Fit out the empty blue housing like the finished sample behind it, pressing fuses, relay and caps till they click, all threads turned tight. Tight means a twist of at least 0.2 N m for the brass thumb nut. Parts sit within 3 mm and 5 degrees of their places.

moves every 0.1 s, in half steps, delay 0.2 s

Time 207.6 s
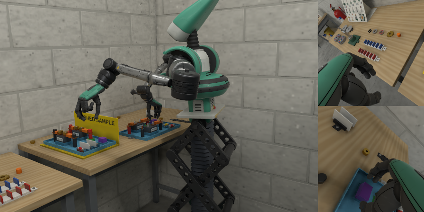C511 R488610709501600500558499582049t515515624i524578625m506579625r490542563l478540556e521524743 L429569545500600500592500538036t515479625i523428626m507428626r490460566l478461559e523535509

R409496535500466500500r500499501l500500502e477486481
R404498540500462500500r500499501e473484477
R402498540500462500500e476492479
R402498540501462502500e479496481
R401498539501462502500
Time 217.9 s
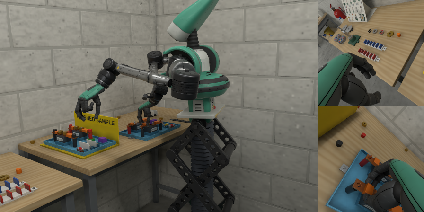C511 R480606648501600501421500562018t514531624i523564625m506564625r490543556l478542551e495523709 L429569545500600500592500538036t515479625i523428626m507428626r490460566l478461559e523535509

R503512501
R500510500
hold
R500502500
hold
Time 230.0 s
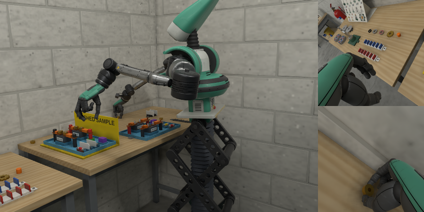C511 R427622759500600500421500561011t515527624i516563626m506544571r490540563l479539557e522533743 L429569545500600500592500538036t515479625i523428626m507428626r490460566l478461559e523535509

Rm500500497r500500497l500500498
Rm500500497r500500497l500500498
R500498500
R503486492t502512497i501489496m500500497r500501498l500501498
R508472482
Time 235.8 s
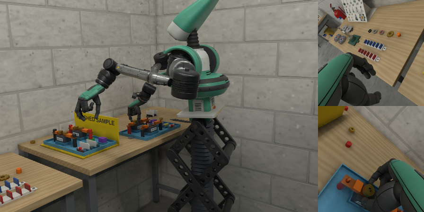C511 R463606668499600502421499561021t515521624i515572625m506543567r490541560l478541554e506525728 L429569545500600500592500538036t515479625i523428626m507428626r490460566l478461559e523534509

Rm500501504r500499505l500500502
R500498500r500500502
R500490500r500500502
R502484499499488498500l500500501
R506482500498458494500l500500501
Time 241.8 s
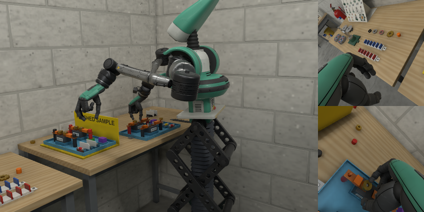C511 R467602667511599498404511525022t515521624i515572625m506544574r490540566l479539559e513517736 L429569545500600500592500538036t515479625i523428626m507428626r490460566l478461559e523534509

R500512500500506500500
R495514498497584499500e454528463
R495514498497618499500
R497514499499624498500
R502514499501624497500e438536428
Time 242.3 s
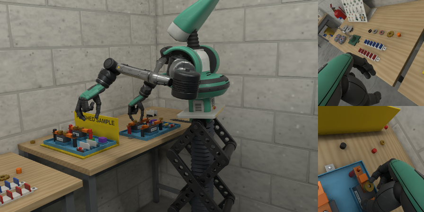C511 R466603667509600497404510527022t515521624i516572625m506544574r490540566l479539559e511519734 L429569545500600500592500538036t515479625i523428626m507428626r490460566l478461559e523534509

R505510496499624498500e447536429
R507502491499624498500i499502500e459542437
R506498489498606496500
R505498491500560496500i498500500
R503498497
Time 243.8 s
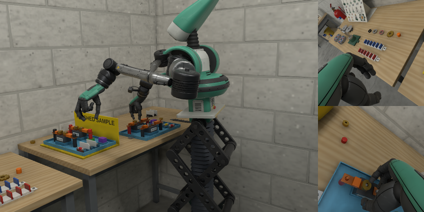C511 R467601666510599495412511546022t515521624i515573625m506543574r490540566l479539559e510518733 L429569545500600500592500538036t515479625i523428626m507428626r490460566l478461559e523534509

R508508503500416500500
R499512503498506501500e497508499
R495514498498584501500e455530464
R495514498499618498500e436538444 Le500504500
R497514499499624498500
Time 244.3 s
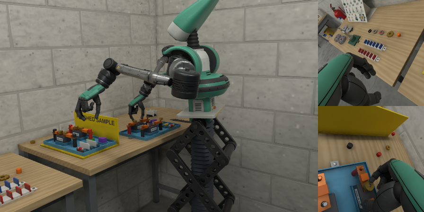C511 R467602667509600498402510517022t515521624i516571625m506543574r490540566l479539559e515518737 L429569545500600500592500538036t515479625i523428626m507428626r490460566l478461559e524534509

R500514500498624496500
R506510498498624496500
R507506495500624494500e456528434
R508500492500588494500i498502501e469506452
R504494498501498497500e498480494
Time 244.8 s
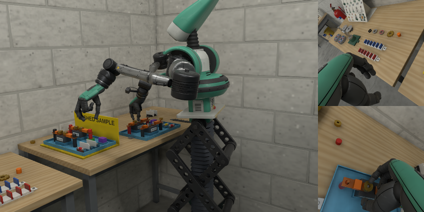C511 R466603666502599489470511595022t515521624i516572625m506544574r490540566l479539559e501527722 L429569545500600500592500538036t515479625i523428626m507428626r490460566l478461559e523535509

R504492505500420500500
R504494509500386500500i500499500e541466559
R503500507500382500500e549474566
R502498506500380500500i501499499e557472565
R503500503502380499500
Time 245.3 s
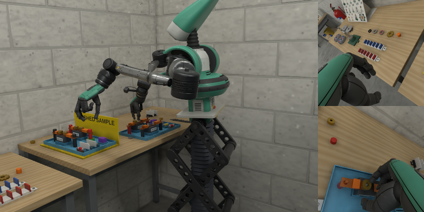C511 R467602666507599492431511572023t515521624i514574626m506543574r490540566l479539559e507520729 L429569545500600500592500538036t515479625i523428626m507428626r490460566l478461559e523534509

R504500505500380500500
R506508504500418500500
R501512502498506501500
R495514498498584501500
R493514499499618498500
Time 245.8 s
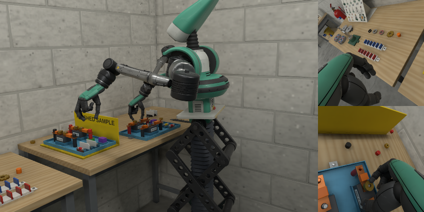C511 R468602667510599500401510498022t515521624i515572625m506544574r490540566l479539559e518516740 L429569545500600500592500538036t515479625i523428626m507428626r490460566l478461559e523535509

R496512500499624498500i499501501e436538433
R500512500498624496500e440530427
R506510498498624496500e448532431
R506506493500624496500i498503501
R507500491500586496500
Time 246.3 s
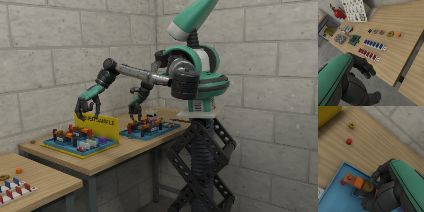C511 R465603666504599491441510580021t515521624i516571625m506544574r490540566l479539559e503524725 L429569545500600500592500538036t515479625i523428626m507428626r490460566l478461559e523534509

R504494498501498497500i499501501e498474494
R503492507499420498500e520438528
R504494509499388498500i500499500e537452554
R505498507500382500500i501498499e549474566
R502498504500380500500e558474567 Le500502500
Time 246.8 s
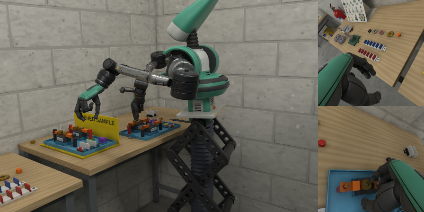C511 R466602666505599491448511585023t515521624i514574626m506543574r490540566l479539559e504519725 L429569545500600500592500538036t515479625i523428626m507428626r490460566l478461559e523534509

R502498504500380500500
R506502504501380502500
R508512503501416502500
R500512500498506501500
R492514497497584499500e451518460
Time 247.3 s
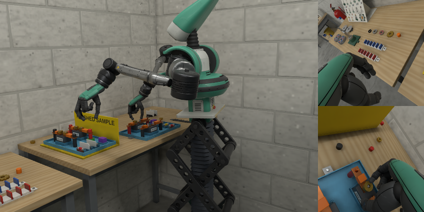C511 R468602667510600501401510491022t515521624i515573625m506544574r490540566l479539559e518514740 L429569545500600500592500538036t515479625i523428626m507428626r490460566l478461559e523535509

R493514499499618498500e433522437
R497512499501624497500e433532432 Le500500500
R502512499498624496500i499503501e443544435
R504510498498624496500
R507504495498624494500i498503501
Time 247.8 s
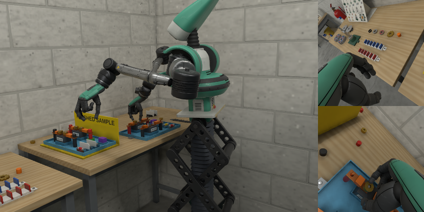C511 R466603666506600493425509565021t515521624i516570624m506544574r490540566l479539559e505520727 L429569545500600500592500538036t515479625i523428626m507428626r490460566l478461559e523534509

R508500492500588496500i498502501
R506494498501498497500
R502492506501420497500
R502494510500388500500i500499500
R503498507500382500500i501498500e551474566
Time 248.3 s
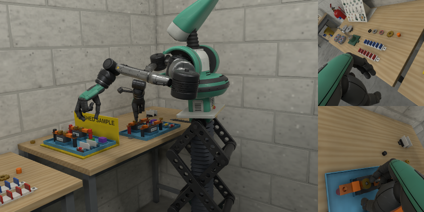C511 R466602665503599490467510594023t515521624i514574626m506544574r490540566l479539559e502523723 L429569545500600500592500538036t515479625i523428626m507428626r490460566l478461559e523534509

R504500505500380500500 Le500502500
R503500503500380500500
R506506504500380500500
R505506502501416502500
R500512500498506501500e493504494
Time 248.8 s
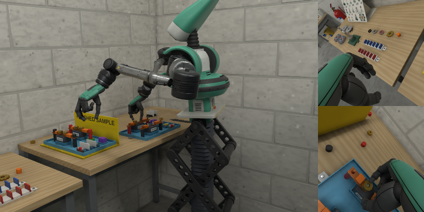C511 R467602667511599500401511504022t515521624i515573626m506544574r490540566l479539559e517517739 L429569545500600500592500538036t515479625i523428626m507428626r490460566l478461559e523535509

R495514498497584499500i500499499e454526463
R495514498499618498500i500499499e436540444
R499512498499624498500e437544435
R502512499498624496500e440534432
R506508498498624496500e448532433
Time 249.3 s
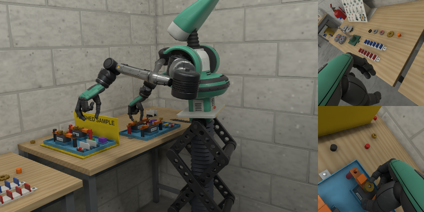C511 R466603666507600494413509548022t515521624i516571624m506544574r490540566l479539559e508522731 L429569545500600500592500538036t515479625i523428626m507428626r490460566l478461559e523534509

R506502493500624496500i499500501e459548437
R507496491500588496500e476536458
R504494498501498497500e497474493
R502494506499420498500e518438527
R501494508499386498500i500498500e537452554
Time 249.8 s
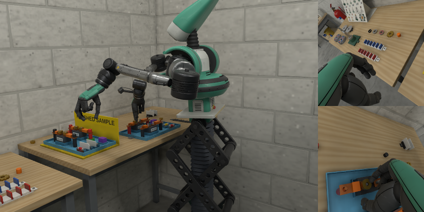C511 R466603665502599490476510597023t515521624i514574626m506544574r490540566l479539559e501526720 L429569545500600500592500538036t515479625i523428626m507428626r490460566l478461559e523534509

R503498507500382500500i500499500e549474566
R502496506501380502500
R505500502500380500500
R505502502500380500500
R506508504500416500500
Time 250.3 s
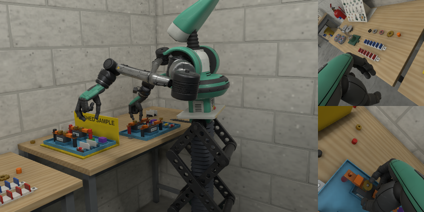C511 R467602667510599497404511526022t515521624i515573626m506543574r490540566l479539559e513516736 L429569545500600500592500538036t515479625i523428626m507428626r490460566l478461559e523536509

R501512502498506501500
R494516496497584499500e450518458
R494516496499618498500i500499500e430522436
R497514499501624497500e433532432
R502514499498624496500e443548435
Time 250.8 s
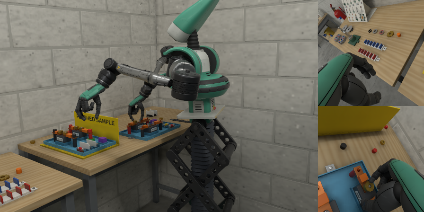C511 R467603666509600496404510527022t515521624i515571625m506544574r490540566l479539559e511516733 L429569545500600500592500538036t515479625i523428626m507428626r490460566l478461559e523534509

R506510498498624496500
R508504494498624494500i499502500
R504496490498606496500
R503496492500562496500i499501500
hold
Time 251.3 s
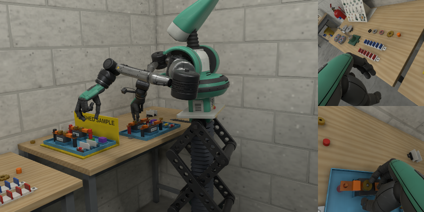C511 R466603665500599489487511599023t515521624i515573625m506544574r490540566l479539559e500527719 L429569545500600500592500538036t515479625i523428626m507428626r490460566l478461559e523535509

Ri500499500
hold
R501498502500482500500
R502496504500436500500
R501494508500398500500
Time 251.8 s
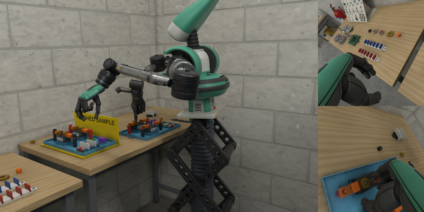C511 R466602665501599489492511599023t515521624i515573625m506544574r490540566l479539559e499528718 L429569545500600500592500538036t515479625i523428626m507428626r490460566l478461559e523535509

R501496508500382500500
R503498507501380502500
R504500505501380502500
R503500503500380500500
R506504504500380500500e564470556
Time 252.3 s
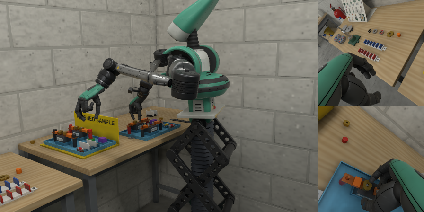C511 R467602666509599494417510555022t515521624i515573625m506544574r490540566l479539559e510518732 L429569545500600500592500538036t515479625i523428626m507428626r490460566l478461559e523535509

R506508504498416501500
R500512500498506501500
R494514496499584498500
R495514498499618498500
R497512499499624498500i500500501
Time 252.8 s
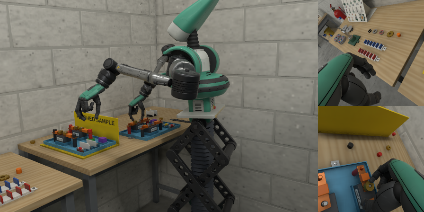C511 R467603667509600498402510516022t515521624i515572625m506544574r490540566l479539559e514517737 L429569545500600500592500538036t515479625i523428626m507428626r490460566l478461559e523534509

R502512499498624496500i500501501e443544435
R506510498498624496500
R506506493498624496500
R505500491500588496500i499501501
R504494498500498496500e497476493
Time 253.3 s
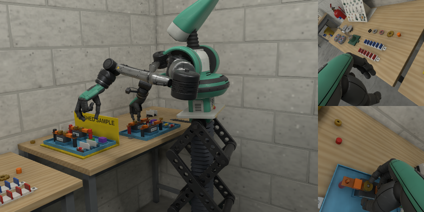C511 R466603665501599490470510595022t515521624i516573626m506544574r490540566l479539559e501527722 L429569545500600500592500538036t515479625i523428626m507428626r490460566l478461559e523535509

R505494507499420498500e519440531
R504494509500386500500i500498499e537450554
R505500507500382500500e548472564
R500496504500380500500
R503502503502380499500
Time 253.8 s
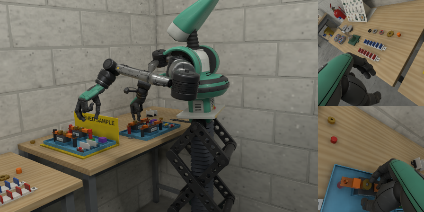C511 R467602666507599492431510571022t515521624i515573626m506544574r490540566l479539559e507519729 L429569545500600500592500538036t515479625i523428626m507428626r490460566l478461559e523535509

R505502502500380500500
R506508504498416501500
R501512502498506501500
R495514498500584500500e452528462
R493514499499618498500e435536442
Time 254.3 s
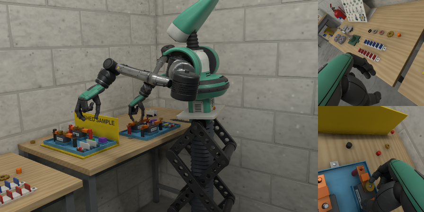C511 R468603667510600500401510497022t515521624i515572625m506544574r490540566l479539559e518515739 L429569545500600500592500538036t515479625i523428626m507428626r490460566l478461559e523535509

R497514499499624498500
R502514499498624496500e441540431
R506510498498624496500i499502501e448534431
R507506495498624496500i499502501
R508500492500588496500
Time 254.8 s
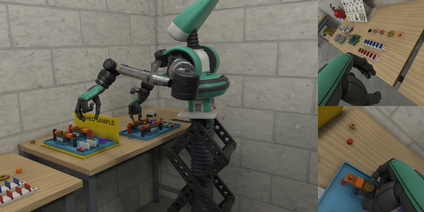C511 R466603666504599491440510580022t515521624i515572625m506544574r490540566l479539559e503523724 L429569545500600500592500538036t515479625i523428626m507428626r490460566l478461559e523534509

R506494498500498496500
R502492506501422497500
R502494510500388500500e541468557
R503498507500380500500i500499500e551472566
R503498503500380500500e557470565
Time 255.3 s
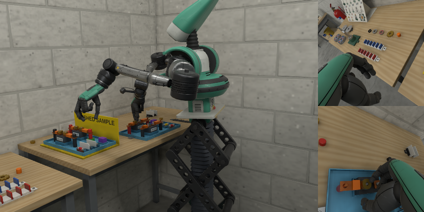C511 R466602666506599492439510579023t515521624i515574626m506544574r490540566l479539559e504522726 L429569545500600500592500538036t515479625i523428626m507428626r490460566l478461559e523534509

R505502502500380500500
R506502504500380500500i500499500
R506508504500418500500
R498512501500506500500
R495516498500584500500
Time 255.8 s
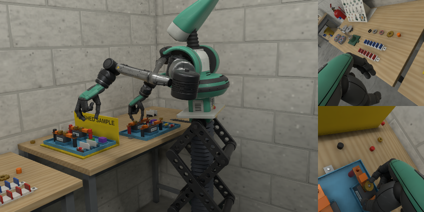C511 R468603667511599501401511495022t515521624i515573626m506544574r490540566l479539559e519516740 L429569545500600500592500538036t515479625i523428626m507428626r490460566l478461559e523534509

R495516498499618498500
R498514501498624496500e437540437
R503514501498624496500i500501500e441534429
R506512498498624496500e448534431
R508506492498624496500e455522432
